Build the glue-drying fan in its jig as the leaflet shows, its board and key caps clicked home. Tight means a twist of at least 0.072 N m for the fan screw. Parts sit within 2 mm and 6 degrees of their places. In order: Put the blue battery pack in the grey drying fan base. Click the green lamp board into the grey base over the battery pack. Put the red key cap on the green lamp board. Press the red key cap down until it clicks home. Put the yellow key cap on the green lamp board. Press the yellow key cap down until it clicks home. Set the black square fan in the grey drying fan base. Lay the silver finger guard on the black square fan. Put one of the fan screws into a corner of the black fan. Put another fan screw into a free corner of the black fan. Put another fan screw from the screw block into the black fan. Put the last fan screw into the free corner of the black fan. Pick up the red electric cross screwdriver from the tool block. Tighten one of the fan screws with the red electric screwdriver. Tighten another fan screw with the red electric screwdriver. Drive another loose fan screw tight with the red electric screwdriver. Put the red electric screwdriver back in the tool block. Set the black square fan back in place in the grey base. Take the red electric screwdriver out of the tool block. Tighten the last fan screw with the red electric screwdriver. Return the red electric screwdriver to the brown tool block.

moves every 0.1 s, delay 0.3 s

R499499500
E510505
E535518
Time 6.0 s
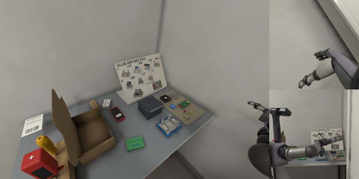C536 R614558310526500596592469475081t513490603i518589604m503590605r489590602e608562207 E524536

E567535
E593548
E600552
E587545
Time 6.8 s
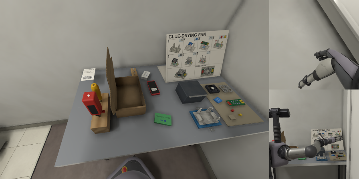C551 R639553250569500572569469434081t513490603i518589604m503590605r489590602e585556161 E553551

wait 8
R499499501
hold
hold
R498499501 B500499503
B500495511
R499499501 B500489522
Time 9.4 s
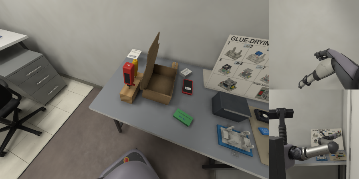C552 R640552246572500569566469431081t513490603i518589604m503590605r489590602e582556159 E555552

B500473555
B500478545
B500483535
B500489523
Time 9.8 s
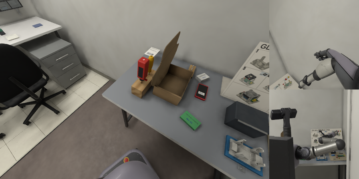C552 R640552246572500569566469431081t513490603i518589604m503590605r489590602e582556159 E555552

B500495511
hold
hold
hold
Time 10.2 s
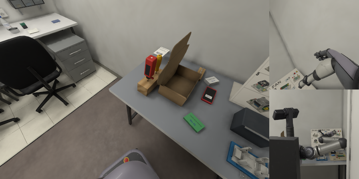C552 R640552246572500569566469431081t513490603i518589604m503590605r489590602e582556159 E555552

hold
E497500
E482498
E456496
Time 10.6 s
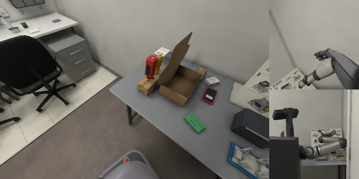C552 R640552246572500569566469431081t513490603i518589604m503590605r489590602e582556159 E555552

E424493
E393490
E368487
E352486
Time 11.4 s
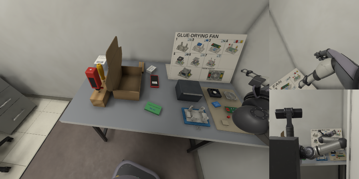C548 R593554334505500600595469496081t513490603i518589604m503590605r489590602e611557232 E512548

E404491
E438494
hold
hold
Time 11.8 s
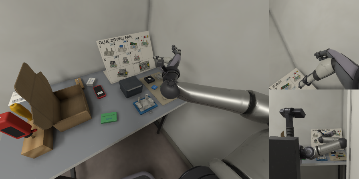C545 R523555365450500587583469548081t513490603i518589604m503590605r489590602e593558289 E479545

hold
hold
hold
hold
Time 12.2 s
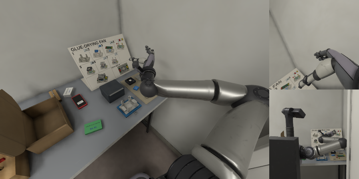C544 R508555366441500581577469556081t513490603i518589604m503590605r489590602e586558298 E473544

hold
Rm500499500
Ri498500500m500484499r500491501
Ri496500500m500463488r500464495
Ri496500500m501453468r502447473
Ri497500500m502465463r502458456
Rm501485474
hold
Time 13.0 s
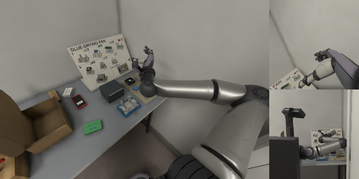C544 R508555366441500581577469556073t513490603i515589604m503561599r489564601e586558298 E473544

Rm500499495r500499494
Rm500500496r500500496
R498499499
R496497500501498499500
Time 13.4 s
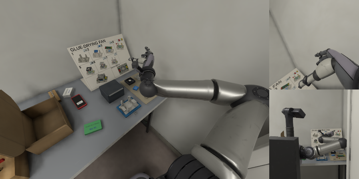C544 R508555366441500581577469556061t513489603i513589604m505537566r491534559e586558298 E473544

R491494502503495498500
R485490504505492496500
R479487506507489493500e497500503
R473484507509485491500e496501504
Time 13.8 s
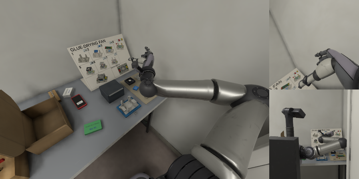C544 R507555367440500580576469557061t513489603i513589604m505537563r491534556e586558298 E473544

R468483506511482488500e497502504
R464484505513480484500e496501505
R461486503515478480500e496501505
R460491502515477476500e494501506
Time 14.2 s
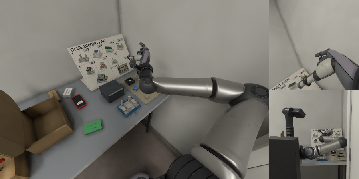C544 R500550368429499571565458564061t513489603i513589604m505537563r491534556e585558299 E473544

R460498500515476472500e494501506
R462507500515476468500e493501507
R467518501515477464500e492501508
R474529503513479460500e492502508
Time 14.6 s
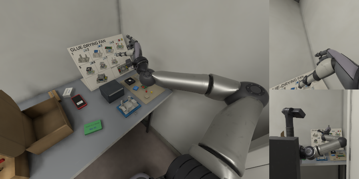C544 R486546369414507551535435568061t513489603i513589604m505537563r491534556e582558301 E473544

R483539506511482457500
R494546509509484455500
R505552513507487455500e492504508
R516554516505490455500e491505509
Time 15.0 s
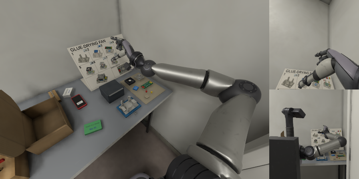C544 R475554369413537532487420558061t513489603i513589604m505537563r491534556e579558304 E473544

R526555519502493455500e491504508
R535552519499495457500e491504508
R541547518497498460500e492503507
R543541516496499463500e492501506
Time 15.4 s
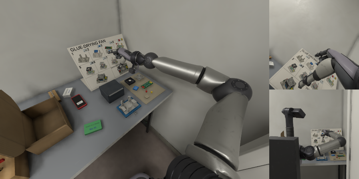C544 R478573374438575525440435546061t513489603i513589604m505537563r491534556e577559307 E473544

R543534514496501467500e493501505
R541527511495502471500e494503505
R536520508495502477500e495503504
R529515505496502482500e496501503
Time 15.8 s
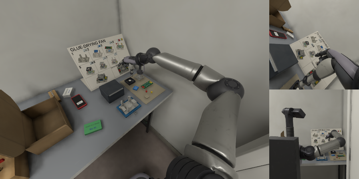C544 R493589380477595521416470545061t513489603i513589604m505537563r491534556e574560309 E473544

R520510503497502487500e497501502
R512505501
hold
hold
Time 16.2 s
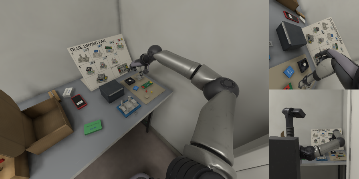C544 R506597383503599516412495548061t513489603i513589604m505537563r491534556e573561310 E473544

hold
hold
R499507499t500507501i500493501
R499515499t500512501i500489501
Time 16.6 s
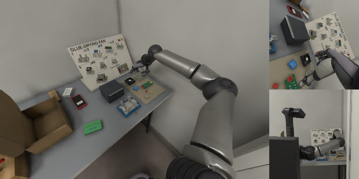C544 R508598383508599515413500549061t513489603i513589604m505537563r491534556e572561310 E473544

R499520499t500513501i500486501
R499519499t500512500i500487500
R499513499t500508500i500497500
Rt500509500i500491500m500500499r500500499
Rt500503500i500496500
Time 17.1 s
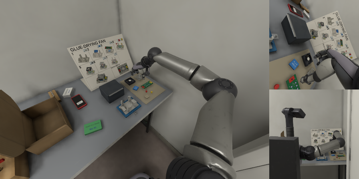C544 R508603383508599515413500549042t513502605i513575605m505537563r491534556e573563310 E473544

Ri500498500
Rt501514498i501487498m500500499r500500499
R500499499t500502500i500499500m500500501r501500500
Rr500500501
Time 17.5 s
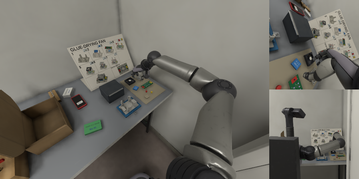C544 R508605383508599515413500549029t513510605i513567605m505537562r491534555e573563310 E473544

Ri499506501r500500501
hold
hold
Rt500499500
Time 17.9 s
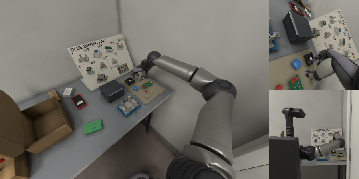C544 R508605383508599515413500549025t513514604i513565605m505537563r492534555e573563310 E473544

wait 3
R497510499
R494522499500499499500
R492534499
R491539499
R492538499500499500500
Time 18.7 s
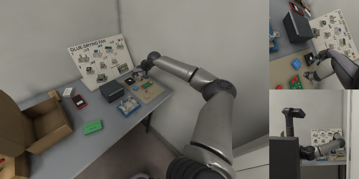C544 R507608383508598515413500549028t513512605i513567606m505537563r492534556e573564311 E473544

R494533499
R497525500
R499518500e499509502
hold
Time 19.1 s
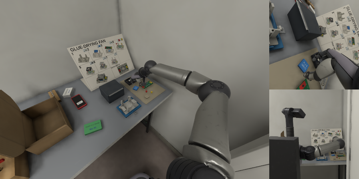C544 R505621383509599515412501548028t513512605i513567606m505537563r492534556e571566312 E473544

R500504499
hold
hold
Rt500505500i500495500
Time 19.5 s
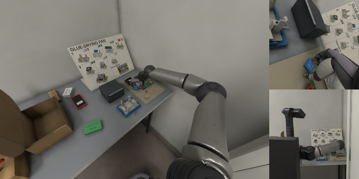C544 R505625384508598515412500547028t513512605i512567606m505537563r492534556e570568313 E473544

hold
Rt500505500i500495500
Rt500505500i500494500
Ri500493500
Rt500504500i501493500
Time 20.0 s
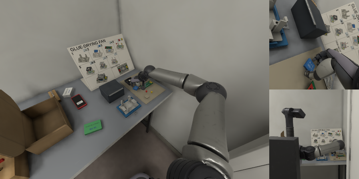C544 R505625384508598515412500547023t513516605i512565606m505537563r492534556e571568313 E473544

Rt500505500i501492500
Ri501491499
Rt500502500i501494499
Rt500506498i501490497m500500498r500500499
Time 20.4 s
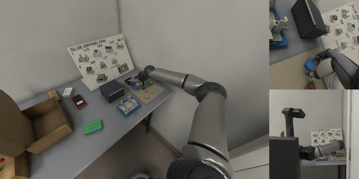C544 R505625384508598515412500547017t513520605i512562606m505537563r492534556e571568313 E473544

Rt501509497i502488497m500500497r500500497
hold
Ri501489498m500500497
Rr500500498
Rm500500497r500500498
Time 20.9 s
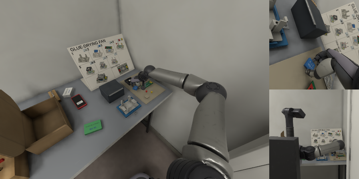C544 R505625384508598515412500547016t513520604i513560605m505537560r492534554e571568313 E473544

hold
Rm500500497r500500498
hold
R500498500
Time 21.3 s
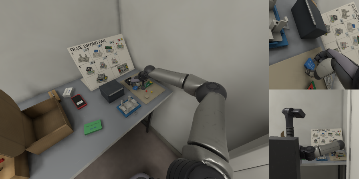C544 R505625383508598515412500547016t513520604i512560605m505537556r492534551e571568313 E473544

R500484500m501500498r500501498
R499469497
R494458483500504500500t500506499i501493499m500501499
R490459466500508500500t500504499i501495499m500501501r500501500
R486468450500512500500t500505499m500500502r500500501
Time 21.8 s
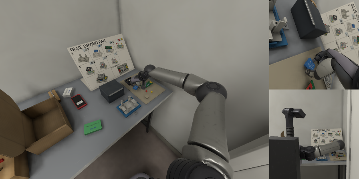C544 R505621383508599515412500547016t513520604i512560605m506537554r492535548e571567312 E473544

R483479440500515500500t500506499i501494499m500500502r500500502e519493485
R482486435500516500500t501507499i501493499e515497488
R482490435500517500500t501508499i501492499
R483491439500516500500t501509499r500500499
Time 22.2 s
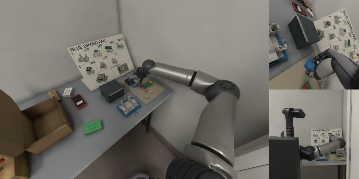C544 R501610369510598514418500557017t513519604i513560605m506537555r492535549e576562308 E473544

R485495447500514500500t500510498i501490498m500500499r500501498
R489504463500510500500m500500498
R493512478r500501498
R497512490m500500498
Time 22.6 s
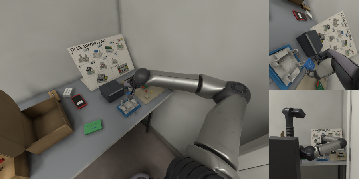C544 R496607349513598512430500572016t513520604i513560606m505537555r492535549e579561306 E473544

Rt501508498i501491498
R499502499499500500500t501505499i501494499m500500501r500500501
R499500499m500500502r500499502
Rt500506499m500500503
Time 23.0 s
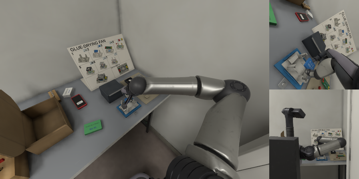C544 R494611343513598512434500575016t513520604i512560606m506537553r492536547e578560306 E473544

Ri500495499r500499502
hold
hold
hold
hold
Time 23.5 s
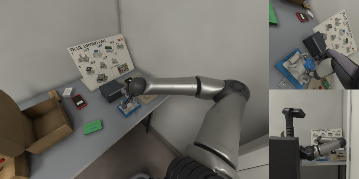C544 R494611343513599511434501575017t513519604i512560606m506537556r492535550e578560306 E473544

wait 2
R500512500
R500524499501499500500
R500531499
R500527499
R499517499
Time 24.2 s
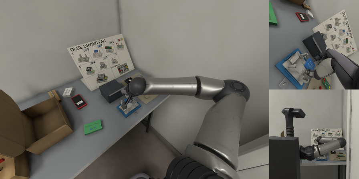C544 R494613343513599511434501575017t513519604i512560606m506537556r492535550e578561307 E473544

R499508499
hold
hold
hold
